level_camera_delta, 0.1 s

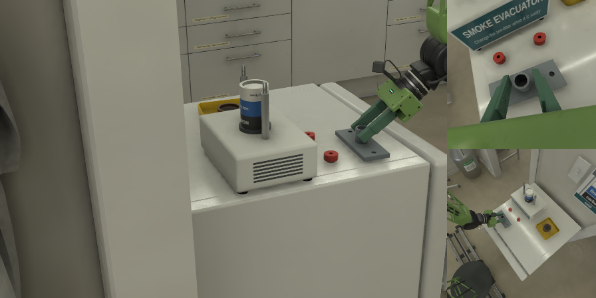R 261 593 1336, -75 66 -8, -10 0 99, 41. Base. Camera 627, -2 42 91, 100 4 0

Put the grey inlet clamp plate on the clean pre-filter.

R499505500500500500500 B500500500
